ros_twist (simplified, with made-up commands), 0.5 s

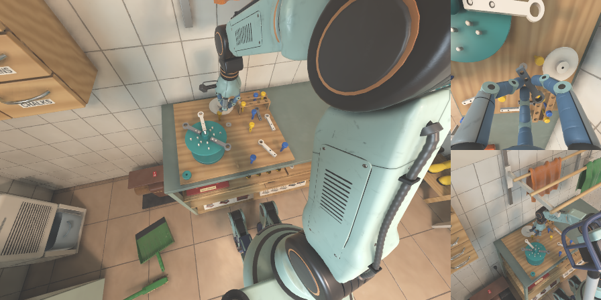R 505 74 150, 12 2 -99, 89 -44 10, 11, tips 0 -12 146, 16 10 148, -10 3 145. Base. Camera 53 194 596, 48 -12 -87, -25 -97 0

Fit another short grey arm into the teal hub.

twist: {linear: {x: -0.124, y: 0.116, z: -0.009}, angular: {x: 0.00, y: 0.03, z: 0.36}}
gripper: {position: 0.000}
thumb: {thumb_x: 0.000, thumb_y: 0.000, thumb_z: 0.000}
index: {index_x: 0.000, index_y: 0.000, index_z: 0.000}
middle: {middle_x: 0.000, middle_y: 0.000, middle_z: 0.000}
cmd_vel: {linear: {x: 0.000, y: 0.000}, angular: {z: 0.000}}
